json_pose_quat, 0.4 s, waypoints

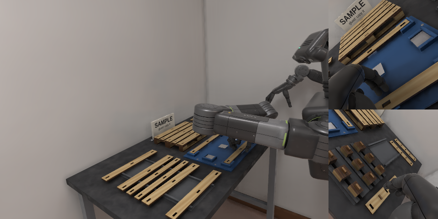R 338 -450 128, 0 0 -100, 95 30 0, 96, tips 15 -12 123, 21 106 124, 4 106 125, -13 107 122, -28 104 102. L 382 -1 29, 2 0 -100, -100 -1 -2, 40, tips 14 -19 124, 24 -74 125, 6 -75 125, -10 -41 65, -21 -40 59. Base. Camera 14 907 502, 65 -71 -27, -75 -66 -8
{"right": {"position": [0.338, -0.450, 0.128], "rotation": [0.001, -0.591, -0.806, 0.000], "gripper": 0.096, "thumb": [0.015, -0.012, 0.123], "index": [0.021, 0.106, 0.124], "middle": [0.004, 0.106, 0.125], "ring": [-0.013, 0.107, 0.122], "little": [-0.028, 0.104, 0.102]}, "left": {"position": [0.382, -0.001, 0.029], "rotation": [0.006, -0.709, 0.705, -0.007], "gripper": 0.040, "thumb": [0.014, -0.019, 0.124], "index": [0.024, -0.074, 0.125], "middle": [0.006, -0.075, 0.125], "ring": [-0.010, -0.041, 0.065], "little": [-0.021, -0.040, 0.059]}, "base": [0.000, 0.000, 0.000]}

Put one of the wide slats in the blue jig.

{"left": {"position": [0.394, 0.027, 0.065], "thumb": [0.015, -0.019, 0.124], "little": [-0.021, -0.039, 0.060]}}
